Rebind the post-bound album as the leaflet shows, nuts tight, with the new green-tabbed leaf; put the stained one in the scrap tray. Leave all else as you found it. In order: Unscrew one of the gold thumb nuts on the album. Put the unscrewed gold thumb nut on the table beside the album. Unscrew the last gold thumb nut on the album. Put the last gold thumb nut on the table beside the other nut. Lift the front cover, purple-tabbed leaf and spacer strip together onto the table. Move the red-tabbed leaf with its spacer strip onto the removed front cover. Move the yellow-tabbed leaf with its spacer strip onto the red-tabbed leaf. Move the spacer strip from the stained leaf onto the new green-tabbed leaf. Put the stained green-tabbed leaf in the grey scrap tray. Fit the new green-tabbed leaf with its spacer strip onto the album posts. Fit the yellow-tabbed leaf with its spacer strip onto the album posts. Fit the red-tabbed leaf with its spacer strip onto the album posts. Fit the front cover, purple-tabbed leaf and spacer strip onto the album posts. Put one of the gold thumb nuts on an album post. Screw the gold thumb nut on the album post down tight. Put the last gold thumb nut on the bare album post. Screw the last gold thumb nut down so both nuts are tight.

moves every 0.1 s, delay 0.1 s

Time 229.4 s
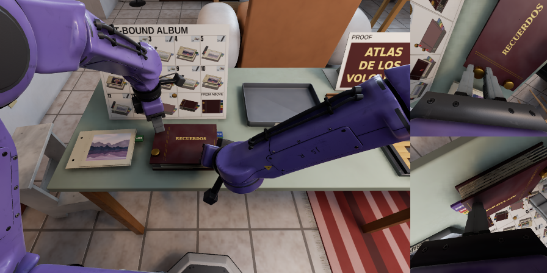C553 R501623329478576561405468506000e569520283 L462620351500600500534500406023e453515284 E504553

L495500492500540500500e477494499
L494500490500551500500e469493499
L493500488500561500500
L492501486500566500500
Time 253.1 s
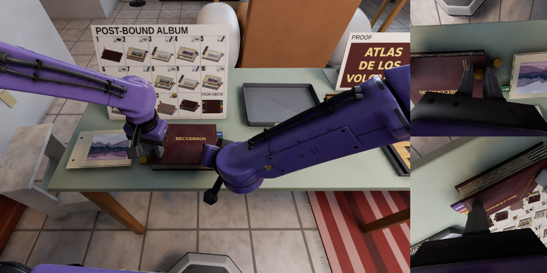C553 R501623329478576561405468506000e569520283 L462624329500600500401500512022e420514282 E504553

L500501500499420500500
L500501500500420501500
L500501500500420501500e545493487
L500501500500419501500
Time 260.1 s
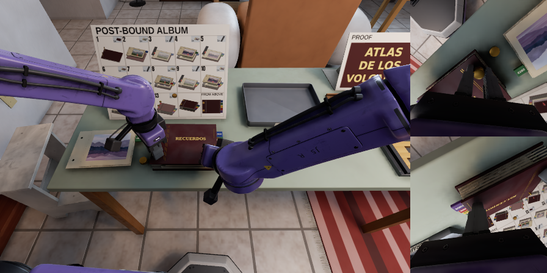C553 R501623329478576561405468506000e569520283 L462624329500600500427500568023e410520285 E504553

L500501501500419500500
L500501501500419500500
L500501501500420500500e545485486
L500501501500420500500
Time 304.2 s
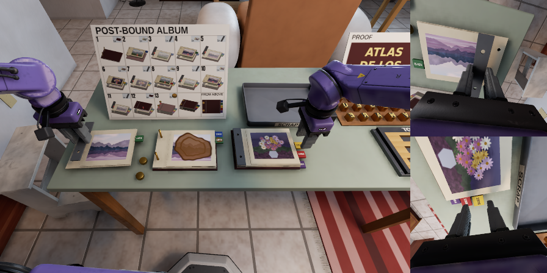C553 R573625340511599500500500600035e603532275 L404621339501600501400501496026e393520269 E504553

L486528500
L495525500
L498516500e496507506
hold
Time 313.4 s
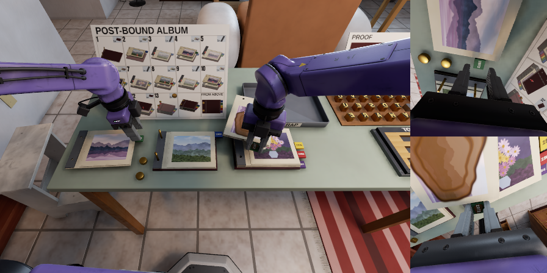C553 R533620332496599489593500463023e581523282 L444626348512599501494499600036e392535287 E504553

R513499561501547500500
R513499561501547500500e481517521
R512500559501547499500e480518520
R511500557501547499500e479519520
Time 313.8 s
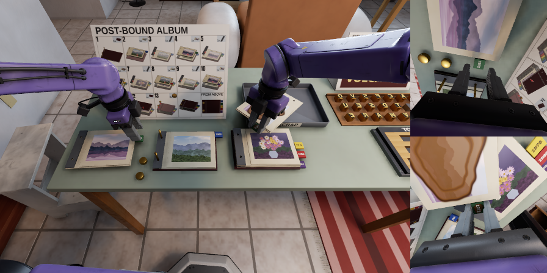C553 R537619350491599492564499423023e577528288 L444626348511599501494499600036e392535287 E504553

R511500557501544499500e479525522
R511501558501540500500
R509509552501533500500
R507518542502526500500
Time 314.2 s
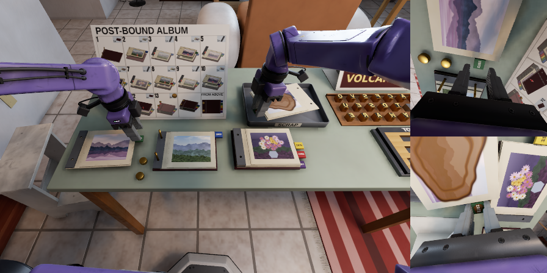C553 R541620368489599496522499402023e571536295 L444626348512599501494499600036e392535287 E504553

R504530527
R502536514501509499500
R501536505
R500531501
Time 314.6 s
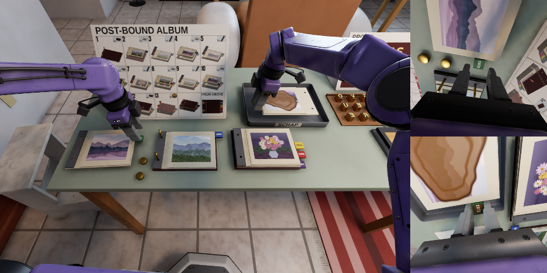C553 R542626378488599500500500400023e567546301 L444626348512599501494499600036e392535287 E504553

R500522500
R500513500
R500506500
hold
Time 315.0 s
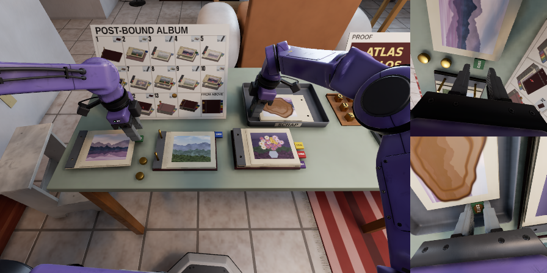C553 R542635379489599500499499400023e567550302 L444626348512599501494499600036e392535287 E504553

hold
hold
R500500500500500500514 L500508500
R500500500500500500512 L500515500499501501500
L500520500
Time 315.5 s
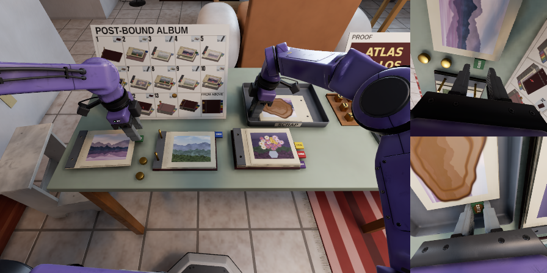C553 R542635379489599500499500400032e567550303 L444626348512599501494499600036e392535287 E504553

R500498500 L500519501
R500488500 L500515500
R501474499 L500509500500500500478
R502460497500499500500
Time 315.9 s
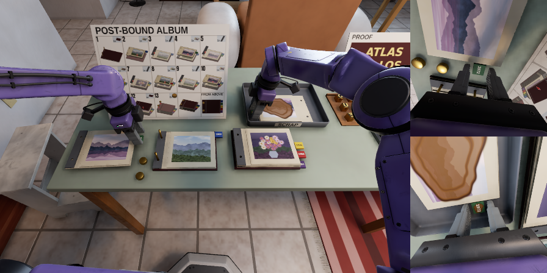C553 R542635379489599500499500400035e567550302 L444631348511599500495500600036e393537289 E504553

R504453494500495500500
R507461490500481500500e506477489
R510473485500466500500e509481490 L500501499
R515486480500450500500 L500495499
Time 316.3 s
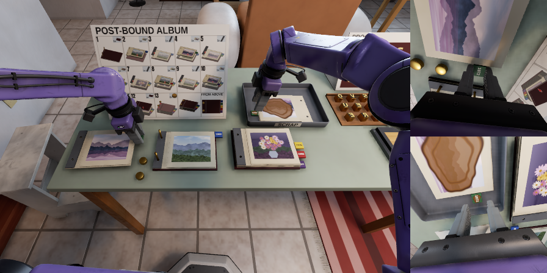C553 R543623378489599500503500400035e568543300 L444632348511599500495500600023e394537290 E504553

R519494475500439500500 L500488499
R521498471500433500500 L500481500
R523499469499430500500 L500476500e497494492
R524499468499430500500 L501474500
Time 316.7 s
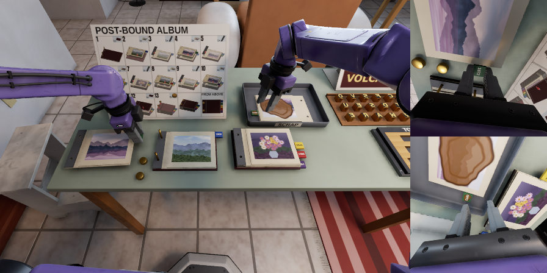C553 R548619371491599494556500417035e573539296 L444630348511599500495500600023e393536288 E504553

R524499469499429500500 L500474500
R524500470500429500500e522486484 L500475500
R524500470500429500500 L500477500
R524500470500429500500 L501483499
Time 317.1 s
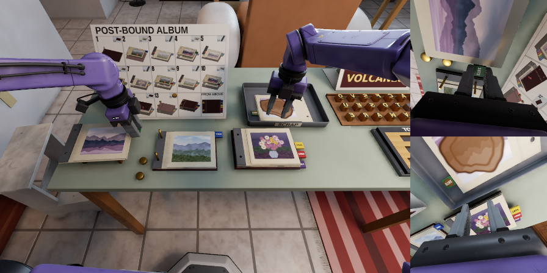C553 R555619362497599489597500476035e581536292 L444622348511599500495500600023e393534286 E504553

R524500470499429499500
R524500471499429499500
R523499472499429499500e525489475 L500498500
R523499472499429500500e526490473
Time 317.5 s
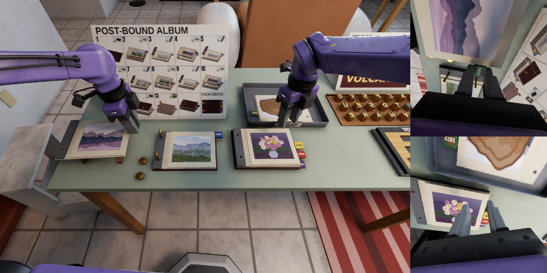C553 R563619353506599491588500547035e588532286 L444619348511599500495500600023e392533285 E504553

R522500473499431500500e526491472
R519502476499437500500
R515505481500445500500
R511512486500461500500 L500500500
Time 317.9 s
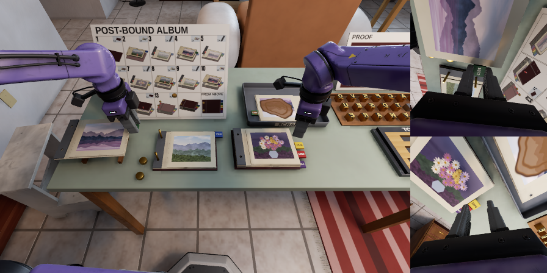C553 R569619345511599496535500594035e596529278 L444618348511599500495500600023e392533285 E504553

R509518490500476500500
R506517493499488500500
hold
hold
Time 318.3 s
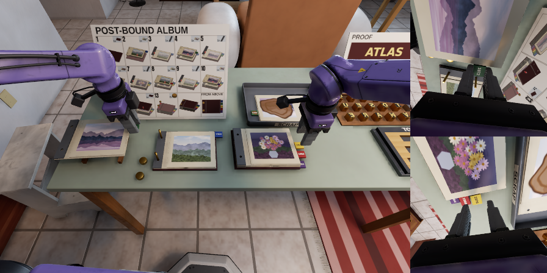C553 R572623341511599500501500600035e601530275 L444618348511599500495500600023e392533285 E504553

hold
hold
L506499500
L512499499
L518499499
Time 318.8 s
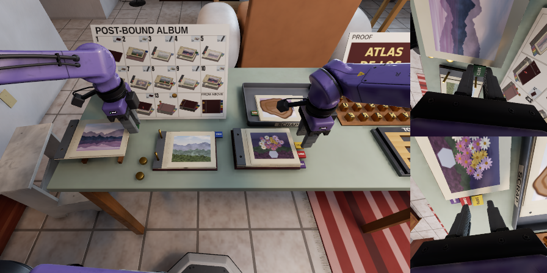C553 R573624341511599500499500600035e601531275 L445618348511599500495500600023e393533285 E504553

L520499499
L520500499
L520500499
L520499499500501500500
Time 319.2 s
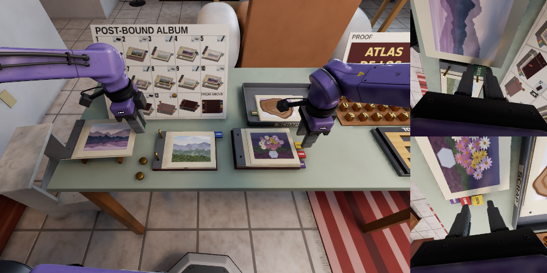C553 R573624341511599500499500600035e601531275 L450618348511599500495500600023e396531287 E504553

L521499499
L521499500
L521499499e510500508
L520499500e510500508
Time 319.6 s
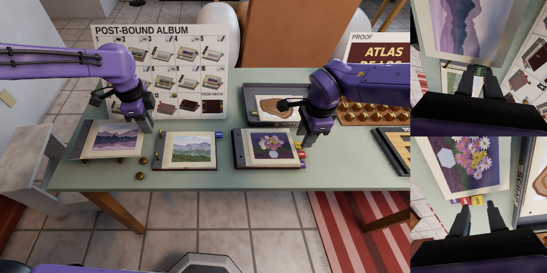C553 R573624341511599500499500600035e601531275 L456618348511599500496500600023e400530289 E504553

L520499499e510500507
L520499500e513498507
L522499499500501500500e514497507
L526499499
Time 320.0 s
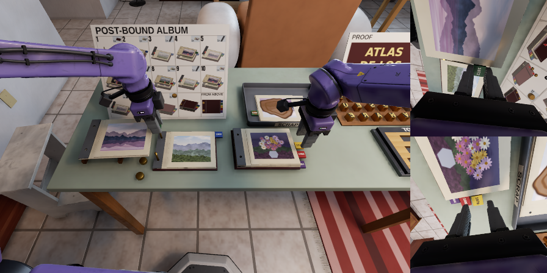C553 R573624341511599500499500600035e601531275 L462618348511599500496500600023e403530291 E504553

L530499499
L534499499
L535499499500501499500
L536499499
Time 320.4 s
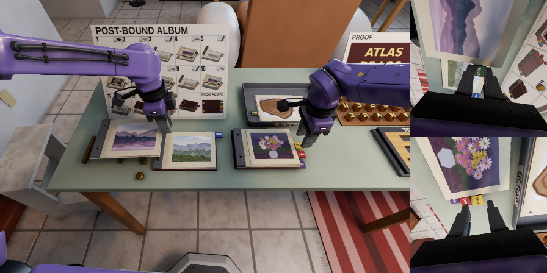C553 R573625341511599500499500600035e601531275 L471618348511599500497500600023e409529294 E504553

L536499499
L536499499
L537499498
L536499499500501500500
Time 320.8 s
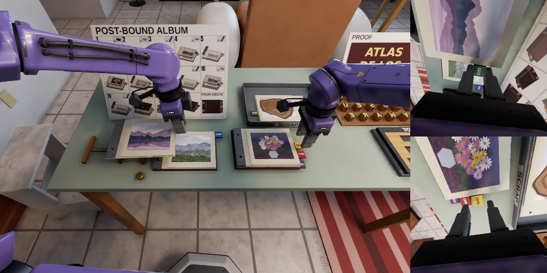C553 R573625341511599500499500600035e601531275 L481618347512599500498500600023e417529297 E504553

L537499498
L536499499
L536499498
L536499499500501499500e525505507
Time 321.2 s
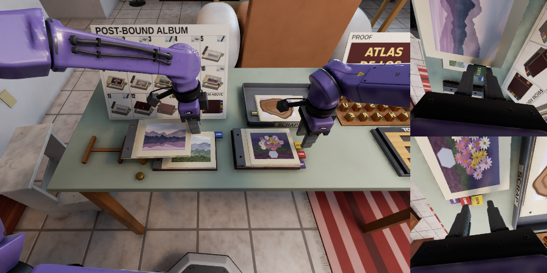C553 R573625341511599500499500600035e601531275 L492618347512599500498500600023e425529300 E504553

L536499499e525506507
L535500499e524507507
L533502499e524507506
L525506499
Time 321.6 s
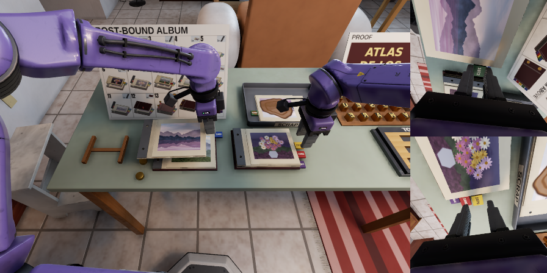C553 R573625341511599500499500600035e601531275 L503617347513599499499501600023e433530302 E504553

L517510499
L508509499
hold
hold
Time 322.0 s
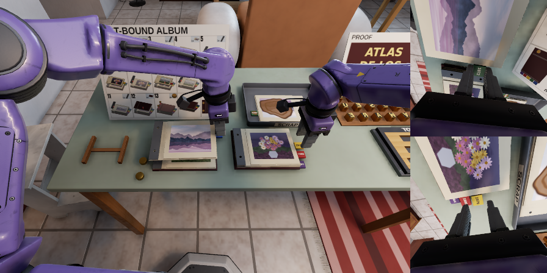C553 R573625341511599500499500600035e601531275 L510620346513599500499501600023e438532303 E504553

hold
hold
L500500500500501501500
L499500500500502501500
hold
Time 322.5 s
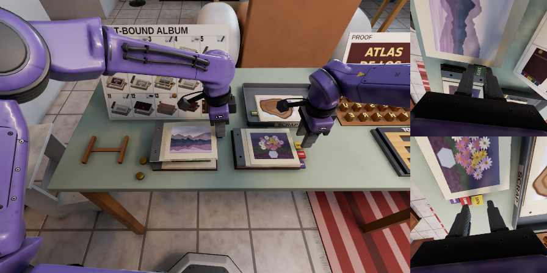C553 R573625341511599500499500600035e601531275 L510620346513599500499500600023e439533303 E504553

hold
hold
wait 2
L500502499
L500506499
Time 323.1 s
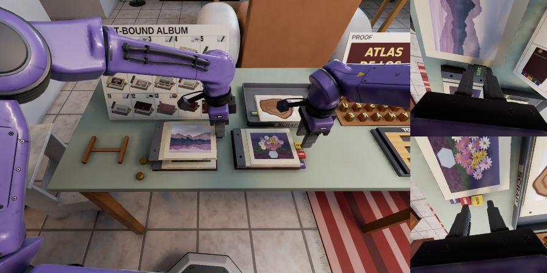C553 R573625341511599500499500600035e601531275 L510621346513599499501500600023e439533303 E504553

L500517499
L500528500
L500533500
L500532500
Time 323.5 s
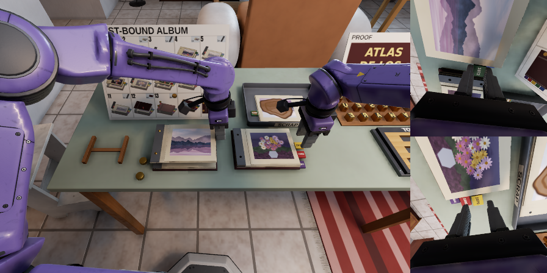C553 R573625341511599500499500600035e601531275 L510626346512599499501500600023e440534304 E504553

L499523500
hold
L500506499
hold
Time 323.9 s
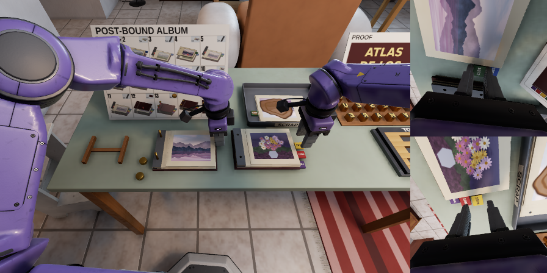C553 R573625341511599500499500600035e601531275 L510633346512599499501501600023e441538306 E504553

hold
hold
R499508500 L500502500501500498515
R499515499 L500502500501500498512
R499520499500500499500
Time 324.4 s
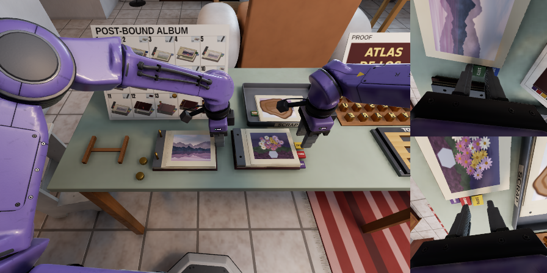C553 R573625341511599500500500600035e601531275 L510633346512599499501501600039e442538306 E504553

R499520499 L500497500
R499515500 L500488500
R500509500501500500478 L500475500
L499461500
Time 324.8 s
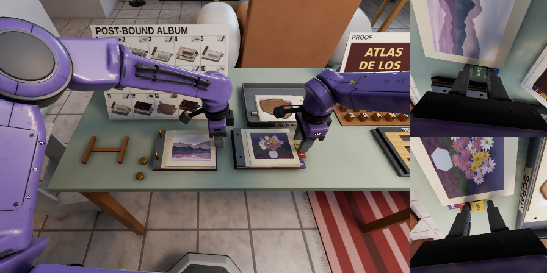C553 R572631340512599500499500600035e601533278 L510633346513599500501500600035e441537306 E504553

L496452500e488483489
L481456502499500501500
R500500500 L463466505499500502500
R500493500 L446480508499500503500
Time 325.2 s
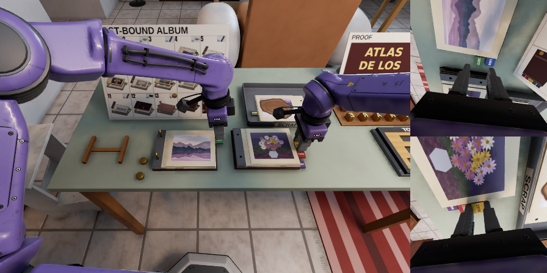C553 R572631341512599500500500600023e601533278 L508620347513599500501499600035e438532303 E504553

R500484500 L435489509500500504500
R500476500 L430496510500500504500
R499471500 L428498509500500504500e454498488
R499469499 L427499510500499504500e455501488
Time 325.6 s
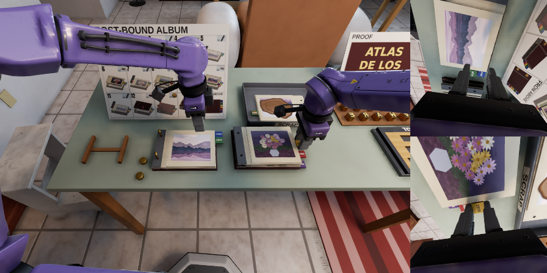C553 R572628340512599501499499600023e601532276 L491615349510599500501500600035e426528299 E504553

R499471500 L427499510500499504500e456503487
R500478500 L426499510500499505500e459503485
R500487500 L427499510
L427499510500500505500
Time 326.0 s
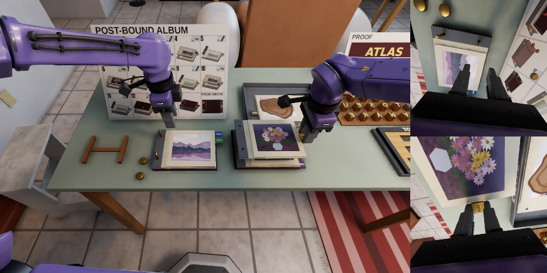C553 R572619340512599501499499600023e601529273 L470615352507600500500500600035e412529295 E504553

L428499510500500504500
L434500509500500504500
L443500508500500504500
L461500505
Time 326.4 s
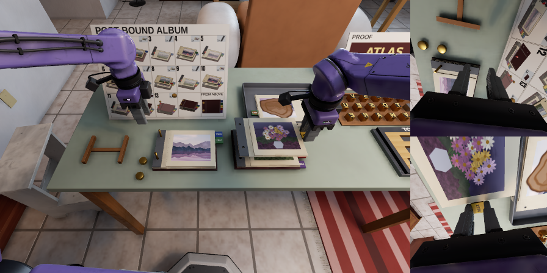C553 R572618340512599501499500600023e601528273 L448614355503600501500499600035e401531290 E504553

hold
L491500501
hold
hold
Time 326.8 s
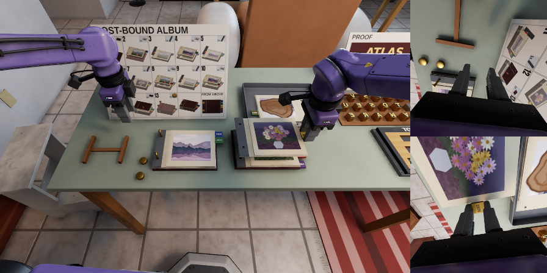C553 R572618340512599501499499600023e601528273 L439614357500600501500499600035e398532288 E504553

hold
R489499499
R478499499
R468499499
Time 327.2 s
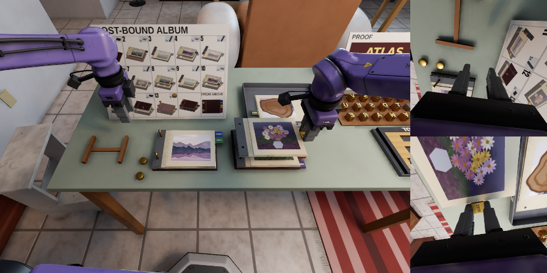C553 R571618340512599501499499600023e601528273 L438614357500600501500499600035e397531288 E504553

R463499499e480495513
R462499499
R462499499
R462499499
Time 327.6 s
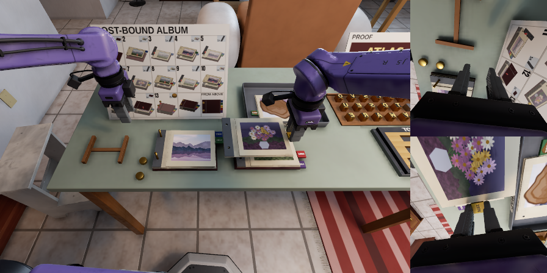C553 R561618340512599501500500600023e596527276 L438614357500600501500499600035e398531288 E504553

R462499499500500500500
R462499499
R462499499
R462499499
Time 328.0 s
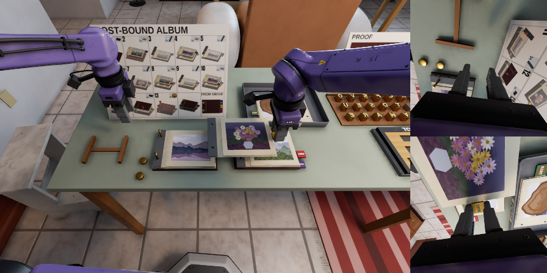C553 R549618340513599500500500600023e590526280 L438614357500600501500499600035e398531288 E504553

R462499499
R462499499
R462499499
R462499499500500500500
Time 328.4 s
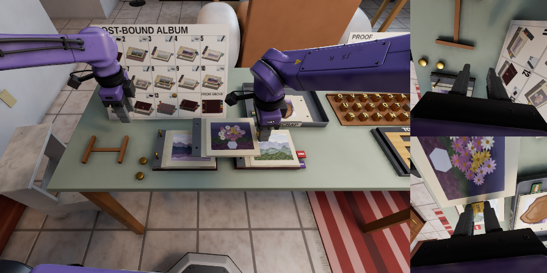C553 R538618340513599500500500600023e583526284 L438614357500600501500499600035e398531288 E504553

R462499500
R462499499e471500510
R462499499 Le497503501
R462499499
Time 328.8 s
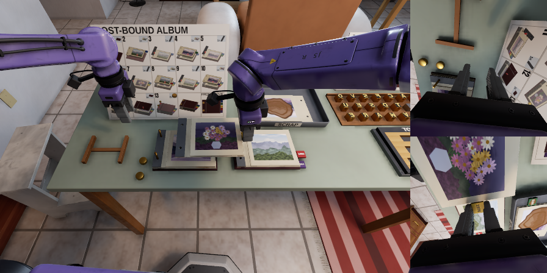C553 R527617340514599500500500600023e575527287 L438614357500600501500499600035e398532288 E504553

R462499499
R462499499500500500500
R465501499
R473506500
